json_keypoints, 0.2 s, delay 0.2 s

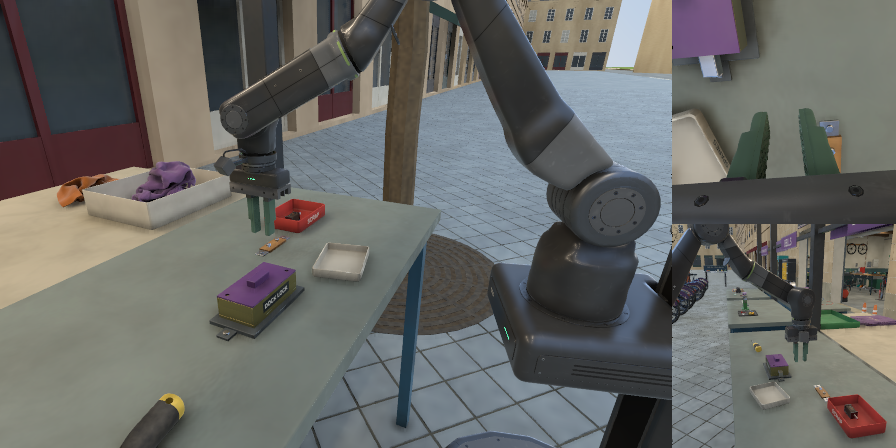R 634 -50 97, 0 0 -100, 96 -27 0, 22. Base. Camera 364 643 404, 16 -91 -38, -99 -17 0
{"arm": {"points": [633.5, -50.1, 217.3, 613.7, -43.9, 97.2, 654.6, -55.2, 97.4]}, "base": [0.0, 0.0, 0.000]}

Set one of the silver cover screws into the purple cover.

{"arm": {"points": [656.2, -132.9, 186.5, 636.4, -127.3, 66.4, 677.3, -138.6, 66.6]}, "base": [-0.1, -0.1, 0.000]}
